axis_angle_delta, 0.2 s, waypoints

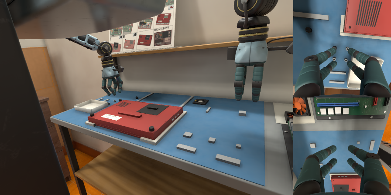R 368 -227 927, 0 0 -100, -100 0 0, 26, tips 19 -21 131, 19 21 131, -19 21 131, -19 -21 131. L 434 371 872, 0 -7 -100, -100 -9 0, 26, tips 18 21 131, 19 -21 131, -19 -21 131, -19 21 131. Base. Camera -114 -250 1073, 76 57 -30, 57 -81 -11

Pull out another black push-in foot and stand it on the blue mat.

right position: 0.0 0.0 0.0; rotation: 0.79 0.61 -0.07 0.1; gripper: 2.6; thumb: 0.0 0.0 0.0; index: 0.0 0.0 0.0; middle: 0.0 0.0 0.0; ring: 0.0 0.0 0.0
left position: 0.3 -0.2 0.0; rotation: 0.93 -0.13 -0.35 4.3; gripper: 2.6; thumb: 0.0 0.0 0.0; index: 0.0 0.0 0.0; middle: 0.0 0.1 0.0; ring: 0.0 0.0 0.0
base: 0.0 0.0 0.0
